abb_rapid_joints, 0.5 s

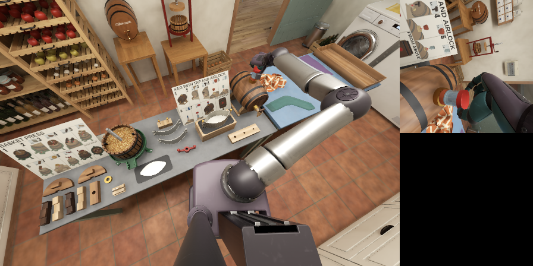R joints 57 66 67 73 -64 29 -42, 728 -225 344, 36 -42 -83, 75 66 -1, 28, tips 15 17 124, 15 76 125, 6 45 63, -10 43 56, -22 42 51. Torso joints 807. Base. Camera 6 150 912, 45 -1 -89, -2 -100 0
MoveAbsJ [56.6,65.8,66.6,73.0,-64.3,28.7,-42.1], vmax, fine, tool0;
g_MoveTo 28.2;
Set_thumb [14.7,17.2,124.1];
Set_index [15.0,76.0,125.4];
Set_middle [6.5,44.9,62.5];
Set_ring [-9.8,42.7,55.9];
Set_little [-22.0,42.0,50.7];
Set_torso [806.8];
Set_base [0.0,0.0,0.0];

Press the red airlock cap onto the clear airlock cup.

MoveAbsJ [56.4,65.7,66.4,72.9,-64.3,28.8,-41.9], vmax, fine, tool0;
g_MoveTo 60.7;
Set_thumb [14.5,-7.7,124.1];
Set_index [14.9,100.0,125.4];
Set_middle [6.5,43.9,68.5];
Set_ring [-9.8,41.7,59.9];
Set_little [-22.0,41.0,53.6];
Set_base [-0.1,0.1,0.0];
